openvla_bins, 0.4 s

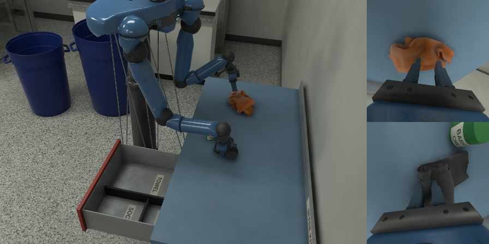R 213 157 1796, 9 53 84, 30 -82 48, 22. L 320 -218 2113, 24 74 62, -3 -64 77, 37. Base. Camera 1458, 2 -78 -63

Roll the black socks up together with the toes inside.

131 121 132 101 122 135 21 128 128 128 128 128 128 101 128 128 128
